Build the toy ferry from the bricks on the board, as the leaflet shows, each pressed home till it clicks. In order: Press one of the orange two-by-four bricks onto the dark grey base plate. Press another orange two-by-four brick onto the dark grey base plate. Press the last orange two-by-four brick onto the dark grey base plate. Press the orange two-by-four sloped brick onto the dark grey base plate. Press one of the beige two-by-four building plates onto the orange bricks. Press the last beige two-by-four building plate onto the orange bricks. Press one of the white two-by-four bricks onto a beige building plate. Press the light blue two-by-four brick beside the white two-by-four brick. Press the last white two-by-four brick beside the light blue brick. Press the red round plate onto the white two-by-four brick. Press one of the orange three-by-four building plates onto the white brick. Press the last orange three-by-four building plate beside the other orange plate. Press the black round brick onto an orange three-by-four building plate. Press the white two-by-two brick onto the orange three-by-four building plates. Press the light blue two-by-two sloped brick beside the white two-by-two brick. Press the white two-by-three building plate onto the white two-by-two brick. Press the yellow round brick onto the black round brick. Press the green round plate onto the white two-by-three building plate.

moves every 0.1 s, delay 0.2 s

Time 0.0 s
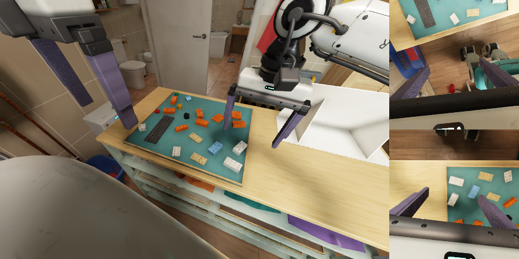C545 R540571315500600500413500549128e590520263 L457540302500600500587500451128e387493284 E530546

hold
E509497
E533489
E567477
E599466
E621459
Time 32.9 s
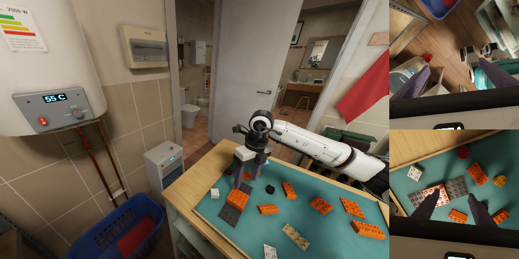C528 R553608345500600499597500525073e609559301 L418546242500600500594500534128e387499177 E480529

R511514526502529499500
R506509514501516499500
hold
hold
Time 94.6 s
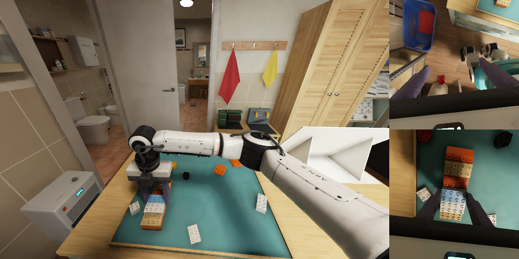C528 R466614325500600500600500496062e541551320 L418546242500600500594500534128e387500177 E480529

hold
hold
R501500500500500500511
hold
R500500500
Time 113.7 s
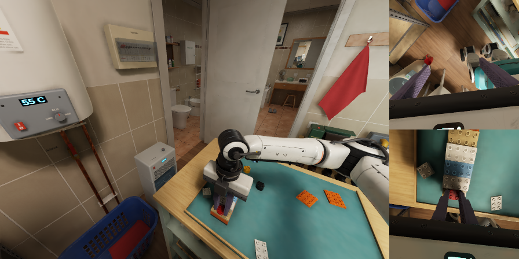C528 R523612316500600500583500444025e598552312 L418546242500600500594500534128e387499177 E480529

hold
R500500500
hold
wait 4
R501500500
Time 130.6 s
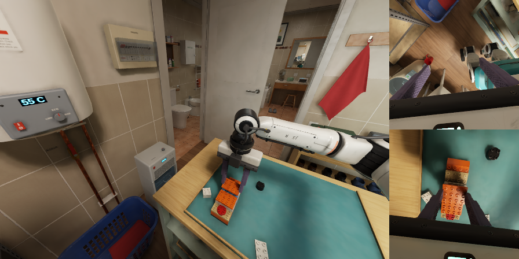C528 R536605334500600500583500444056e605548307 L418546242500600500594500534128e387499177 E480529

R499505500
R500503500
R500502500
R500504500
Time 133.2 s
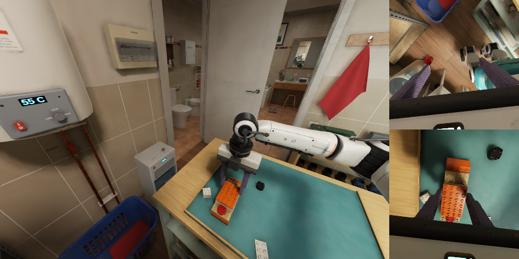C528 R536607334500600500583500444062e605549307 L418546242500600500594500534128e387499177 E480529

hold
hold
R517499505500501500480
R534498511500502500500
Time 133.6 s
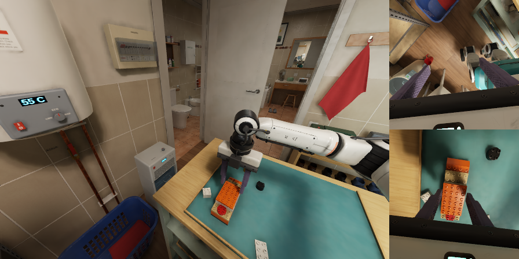C528 R536606334500600500583500444062e605549307 L418546242500600500594500534128e387499177 E480529

R545500514499503500500
R548503515499504500500
R548509515500504499500
R546514514501503499500
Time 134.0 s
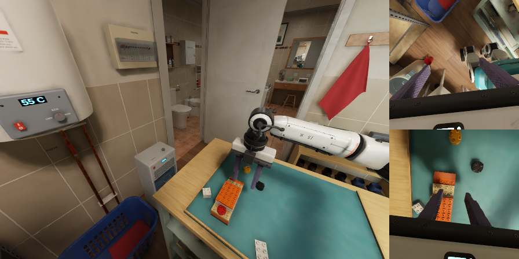C528 R553606340499600499580500441042e615547298 L418546242500600500594500534128e387499177 E480529

R537518511501503500500
R526519507
R513512504500501499500
hold
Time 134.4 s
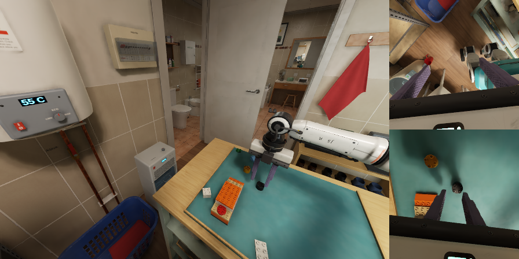C528 R569613345499600500578500437042e622547290 L418546242500600500594500534128e387499177 E480529

hold
hold
R500505500500501500500
R499510500500502500500
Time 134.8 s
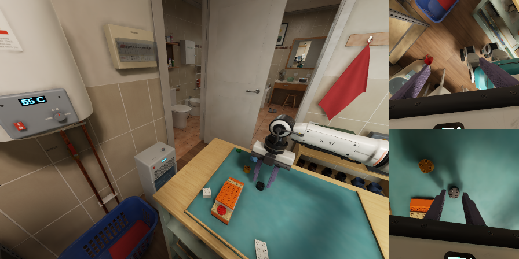C528 R570614345500600500578500437042e622547290 L418546242500600500594500534128e387499177 E480529

R499513500
R500513500
R501509500
hold
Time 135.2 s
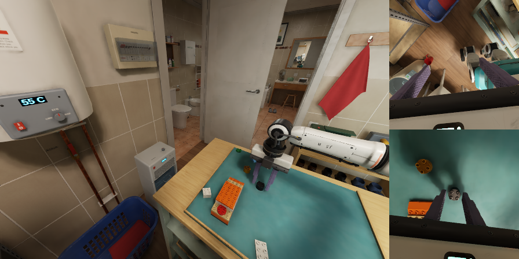C528 R570619345500600500577500436042e622548290 L418546242500600500594500534128e387499177 E480529

R500500500
hold
R500499500500500500475
R500500500
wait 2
R500500500
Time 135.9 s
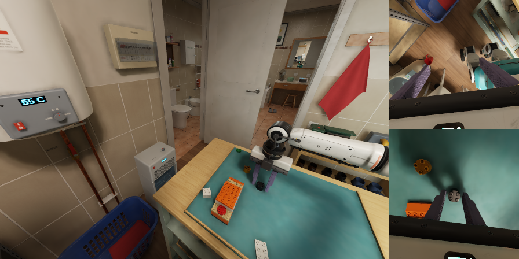C528 R570620345500600500577500436042e622548290 L418546242500600500594500534128e387499177 E480529

hold
R500499500
R500492500
R498484499
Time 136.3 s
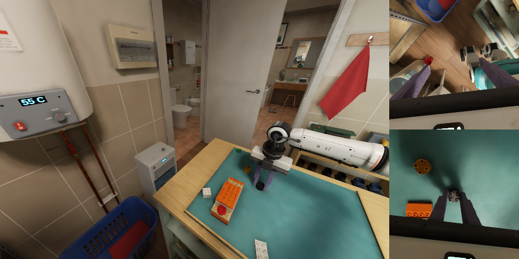C528 R570620345500600500577500436030e622548290 L418546242500600500594500534128e387499177 E480529

R489476494500499500500e499492503
R477471488500498500500
R466472483500497500500
R459477479499496500500
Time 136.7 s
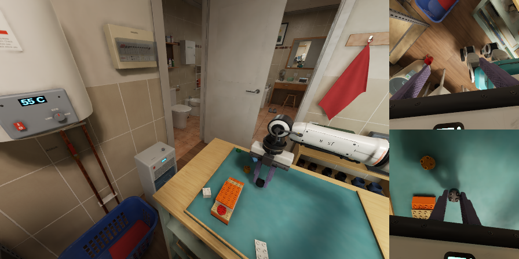C528 R565610342500600500577500437030e621546292 L418546242500600500594500534128e387499177 E480529

R454482477499496500500
R452487475500497500500
R451494475500497501500
R453500475499497501500
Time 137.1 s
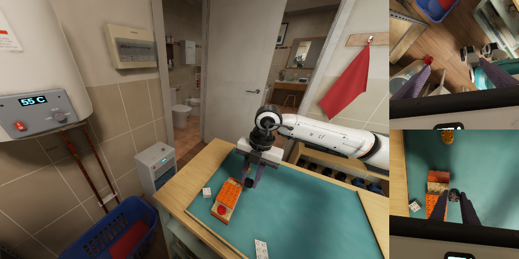C528 R546601332501600501581500441030e613546301 L418546242500600500594500534128e387499177 E480529

R461506479499497500500
R471510485
R484507492500499501500
hold
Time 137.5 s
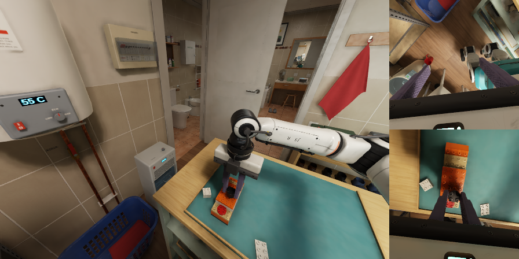C528 R529603323501600500583499444030e601548310 L418546242500600500594500534128e387499177 E480529

hold
hold
R500504500
R501506500
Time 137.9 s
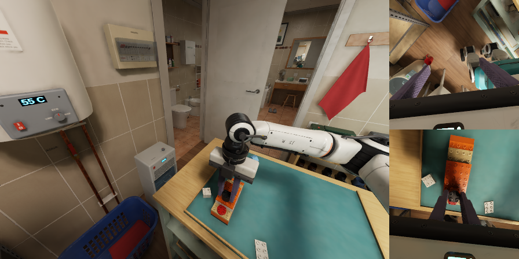C528 R528604322500600500583500445030e601549310 L418546242500600500594500534128e387499177 E480529

R501505500
R500503500
R500504500
R500506500
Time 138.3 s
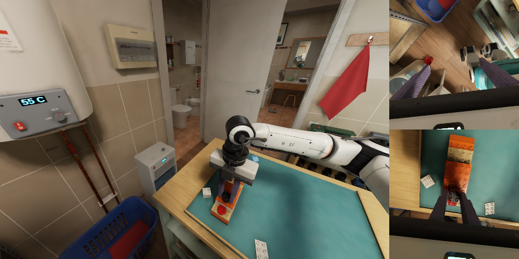C528 R528606323500600500583500445030e601550310 L418546242500600500594500534128e387499177 E480529

R500507500
R500508500
R500509500499500500500
hold
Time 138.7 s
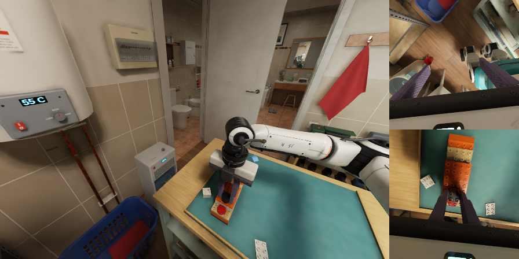C528 R528607323500600501583500444030e601550310 L418546242500600500594500534128e387499177 E480529

R500504500
R500501500
R500500499
hold
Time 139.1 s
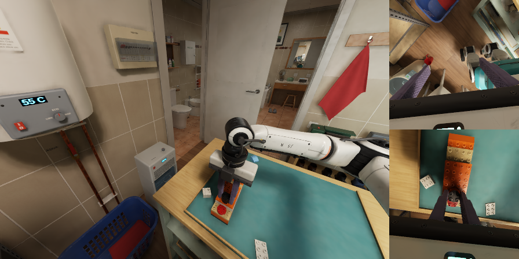C528 R528607323500600500583500444030e601550310 L418546242500600500594500534128e387499177 E480529

R500500500
hold
R500500500500500500511
hold
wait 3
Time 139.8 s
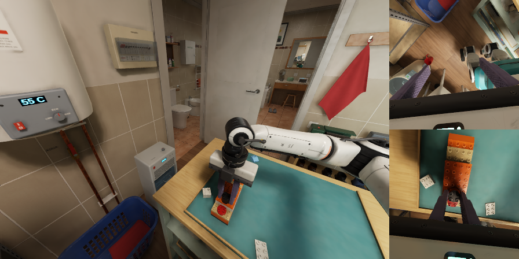C528 R528607322500600500583500444039e601550309 L418546242500600500594500534128e387499177 E480529

hold
R500498500
R500486500e500492501
R498475503500498500500e495488504
R487476513500488500500e483490511
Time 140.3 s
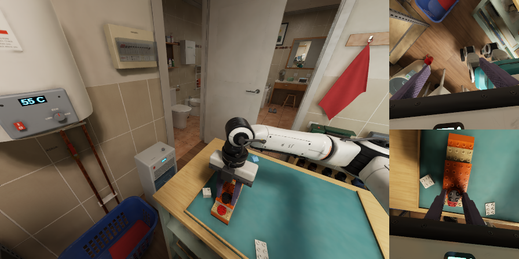C528 R528606322500600500583500444041e601549310 L418546242500600500594500534128e387499177 E480529

R475486524500477500500e470493517
R469510529500470500500
R471532528500468500500
R480540520500472500500
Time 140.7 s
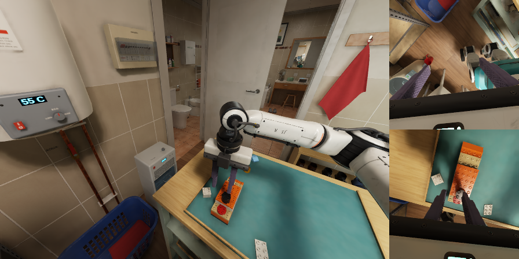C528 R520597330500600500594500466041e591546315 L418545242500600500594500534128e387499177 E480529

R489536511501478501500
R496522504501488501500
R500508501501496500500
hold
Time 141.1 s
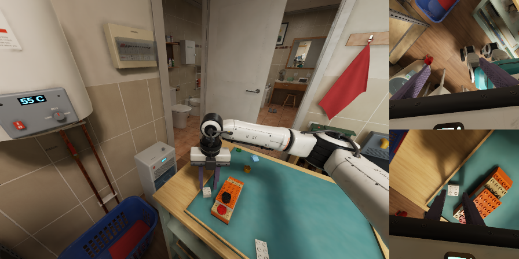C528 R513613337500600499600500503041e585552317 L418545242500600500594500534128e387499177 E480529

R500500500
R500501500
R500505500
R500510500500499501500
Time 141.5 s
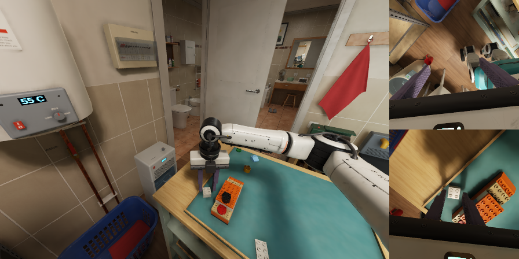C528 R513613337501600500600499505041e585552317 L418545242500600500594500534128e387499177 E480529

R500513500
R500513500
R499508500
hold
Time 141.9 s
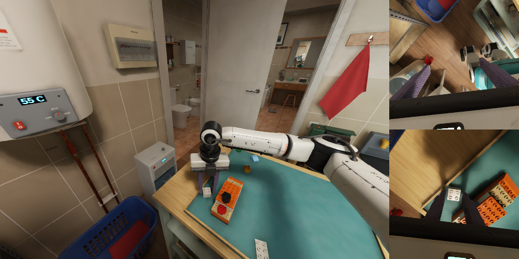C528 R513618337500600500600500506041e585554317 L418545242500600500594500534128e387499177 E480529

hold
hold
R500499500500500500476
hold
R500500500
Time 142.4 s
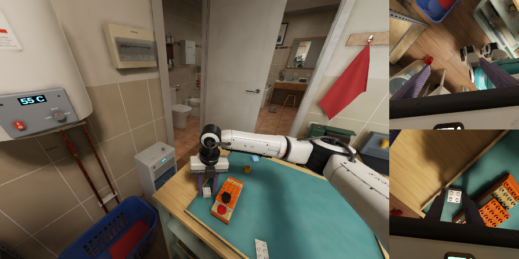C528 R512619337500600500600500506041e585554317 L418545242500600500594500534128e387499177 E480529

hold
hold
hold
R500496500
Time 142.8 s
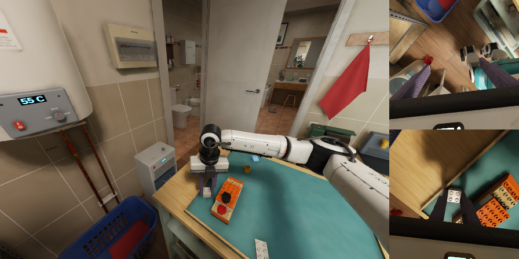C528 R512619337500600500600500506030e585554317 L418545242500600500594500534128e387499177 E480529

R500488500
R502477500500504500500
R504466499500512499500
R509457496500519500500
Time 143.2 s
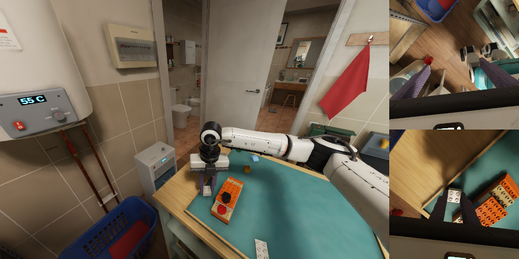C528 R513614337500600500600500503030e585552317 L418545242500600500594500534128e387499177 E480529

R515452494500523500500
R525460490499524500500
R536478486499524499500
R538499486499522499500
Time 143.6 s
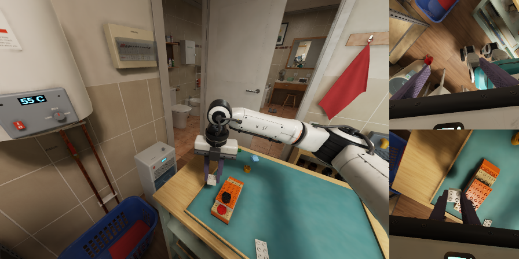C528 R520595334499600501596501471030e591545315 L418545242500600500594500534128e387499177 E480529

R529516489499518500500
R517519493499512500500
R506510497
hold
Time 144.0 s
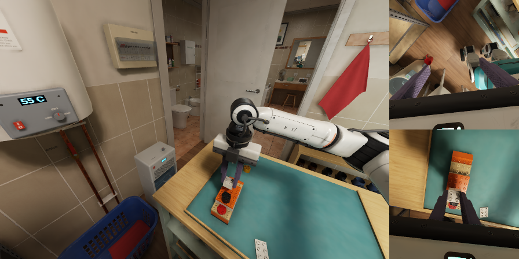C528 R532598330499600500584501446030e603546309 L418545242500600500594500534128e387499177 E480529

hold
hold
R500504500
R500509500
R500514500
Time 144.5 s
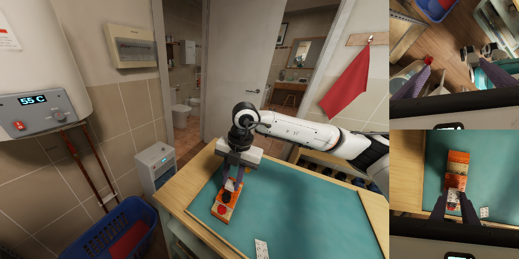C528 R532599329500600500584500445030e603547308 L418545242500600500594500534128e387499177 E480529

R500515499
R500511499
R500505500
R500504500
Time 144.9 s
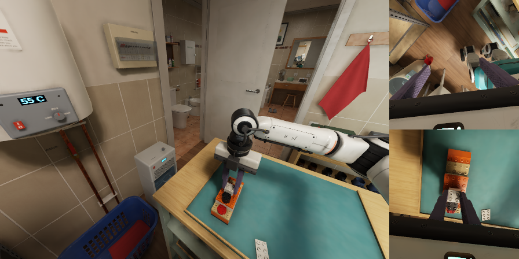C528 R532605329500600500584500446030e604549308 L418545242500600500594500534128e387499177 E480529

R500506500
R500508500e499499500
R500509500
R500507500
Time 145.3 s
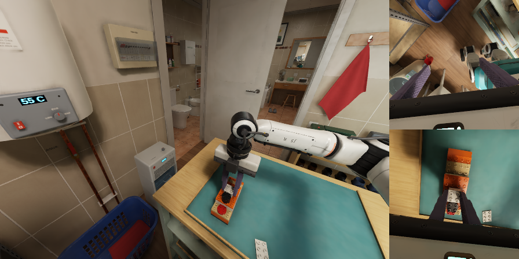C528 R532606329500600500584500445030e604549308 L418545242500600500594500534128e387499177 E480529

hold
R500504500
R500501500
hold
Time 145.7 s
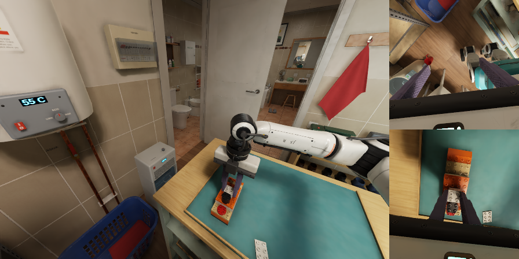C528 R532607329500600500584500445030e604549308 L418546242500600500594500534128e387499177 E480529

hold
R500500500500500500511
hold
hold
hold
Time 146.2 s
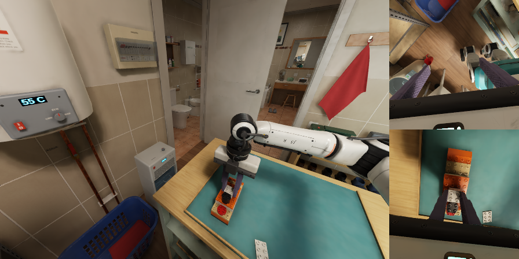C528 R532607329500600500584500445030e604549308 L418546242500600500594500534128e387499177 E480529

R500498500
R500487500
R502475503500499500500
R512478515500494500500
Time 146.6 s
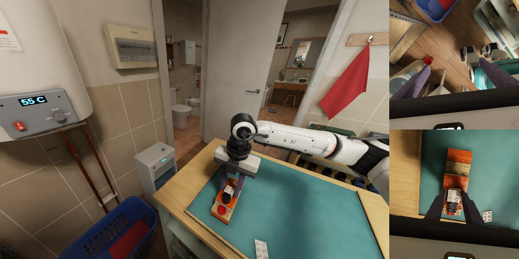C528 R532604329500600500584500445041e604548308 L418546242500600500594500534128e387499177 E480529

R524489528499488500500
R532497537500485500500
R535501542500483500500
R537504543500482499500
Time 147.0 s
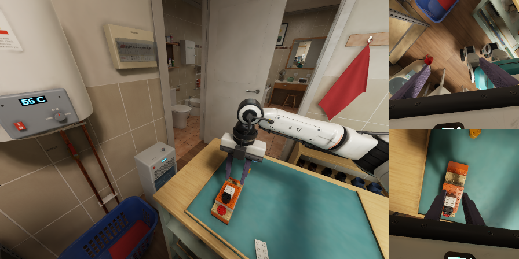C528 R541598340500600500591500459041e607546306 L418546242500600500594500534128e387499177 E480529

R537506543501482499500
R537509543501482500500
R537511543501482500500
R536513543501482500500
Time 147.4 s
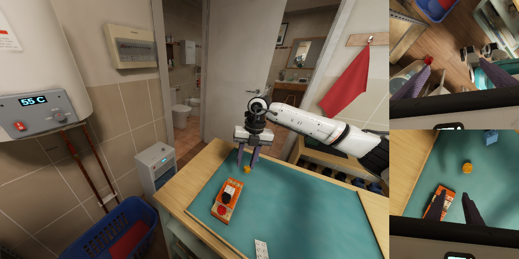C528 R557601359499600499599500485041e608546305 L418546242500600500594500534128e387499177 E480529

R535514543502482499500
R535517542502482499500
R533519540501483499500
R527519533501485499500
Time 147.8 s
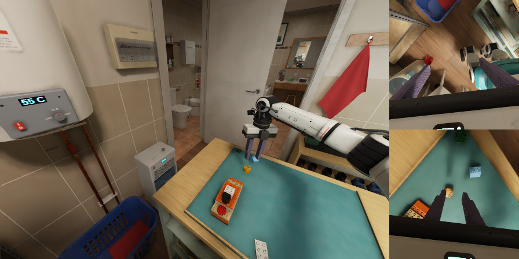C528 R573607378499600499599501512041e602547309 L418546242500600500594500534128e387499177 E480529

R520517526502488499500
R511511515502493499500
hold
hold
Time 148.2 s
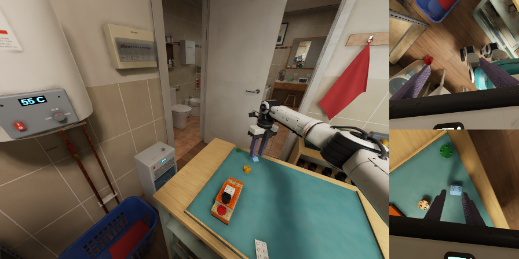C528 R582614388500600499596501529041e593548314 L418546242500600500594500534128e387499177 E480529

hold
R500505501
R500510501
R499513500
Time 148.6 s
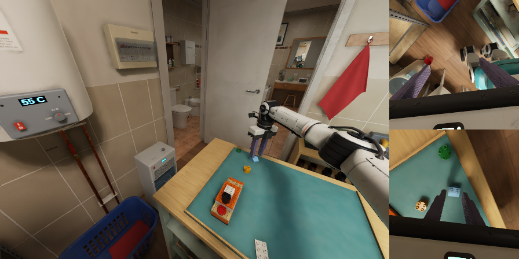C528 R582615389500600500596500529041e593549314 L418546242500600500594500534128e387499177 E480529

R499513500
R499508500
R500503500
hold
